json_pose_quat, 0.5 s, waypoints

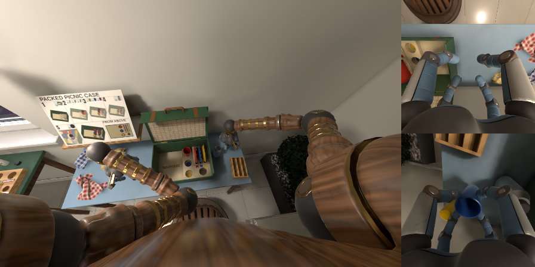R 590 -307 122, 7 -18 -98, 57 82 -11, 55, tips 0 -36 178, 38 0 178, 0 39 178, -37 0 178. L 389 375 298, 0 0 -100, -71 71 0, 65, tips 0 42 179, 42 0 179, 0 -42 179, -42 0 179. Base. Camera 106 -11 1083, 53 -7 -84, -13 -99 0
{"right": {"position": [0.590, -0.307, 0.122], "rotation": [0.061, 0.294, 0.951, -0.075], "gripper": 0.055, "thumb": [0.000, -0.036, 0.178], "index": [0.038, 0.000, 0.178], "middle": [0.000, 0.039, 0.178], "ring": [-0.037, 0.000, 0.178]}, "left": {"position": [0.389, 0.375, 0.298], "rotation": [0.000, 0.384, -0.923, -0.003], "gripper": 0.065, "thumb": [0.000, 0.042, 0.179], "index": [0.042, 0.000, 0.179], "middle": [0.000, -0.042, 0.179], "ring": [-0.042, 0.000, 0.179]}, "base": [0.000, 0.000, 0.000]}

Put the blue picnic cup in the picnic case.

{"right": {"position": [0.571, -0.279, 0.229], "rotation": [0.060, 0.294, 0.951, -0.076], "gripper": 0.040, "thumb": [0.000, -0.029, 0.175], "index": [0.027, 0.001, 0.174], "middle": [0.001, 0.028, 0.174], "ring": [-0.025, 0.001, 0.174]}, "left": {"rotation": [0.000, 0.384, -0.923, -0.002], "middle": [0.000, -0.043, 0.179], "ring": [-0.043, 0.000, 0.179]}}
